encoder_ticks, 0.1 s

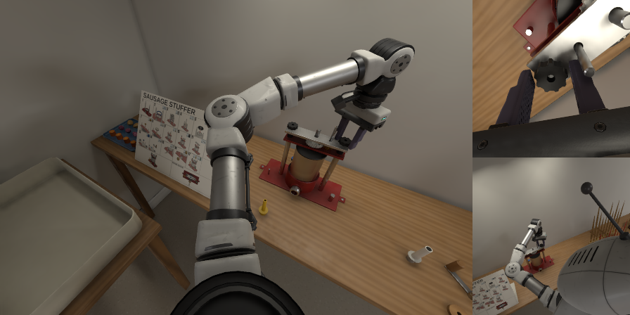R joints -9 101 76 85 79 104 161, 692 -315 253, 0 0 -100, 87 50 0, 39. Torso joints 601. Base. Camera 251 1 615, 71 1 -70, 1 -100 0
1949,3202,2916,3015,2951,3236,3881,39,601,0,0,2048

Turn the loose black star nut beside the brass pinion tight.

1953,3215,2908,3003,2942,3248,3883,39,601,0,0,2048
